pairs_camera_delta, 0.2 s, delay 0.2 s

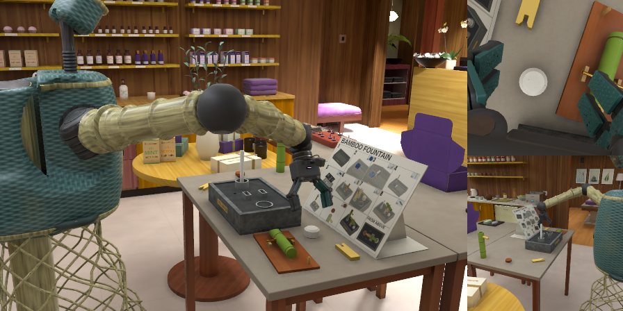R 243 159 1363, 15 96 -23, -94 7 -32, 97. Base. Camera 606, 0 -97 -26

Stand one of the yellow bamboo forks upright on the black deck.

position x=+63 y=+31 z=-60 rotation rx=-11.7 ry=+1.6 rz=-4.2
